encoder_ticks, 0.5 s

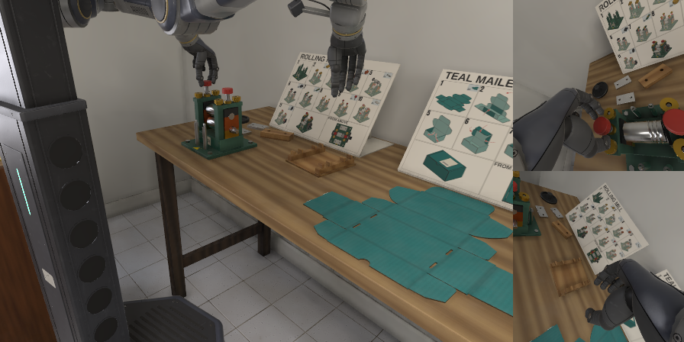R joints 106 100 -89 115 109 -51 -16, 375 -373 248, 0 0 -100, 94 35 0, 44, tips 15 17 124, 22 76 126, 4 76 126, -13 76 121, -27 78 109. L joints 34 95 -96 119 55 -86 99, 439 97 204, 0 -1 -100, -99 -17 0, 37, tips 15 -21 124, 23 -73 125, 6 -72 125, -10 -40 66, -21 -39 60. Torso joints 582. Base. Camera -405 -717 411, 74 54 -41, 59 -81 0
3258,3191,1036,3351,3292,1473,1865,44,15,17,124,22,76,126,4,76,126,-13,76,121,-27,78,109,2432,3134,956,3406,2672,1065,3176,37,15,-21,124,23,-73,125,6,-72,125,-10,-40,66,-21,-39,60,582,0,0,2048

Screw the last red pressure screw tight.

3259,3193,1040,3353,3295,1471,1866,44,15,17,124,21,77,126,4,76,126,-13,76,121,-27,78,109,2239,3210,893,3255,2881,875,3601,38,15,-21,124,23,-73,125,6,-72,125,-10,-40,66,-21,-39,60,580,0,0,2048
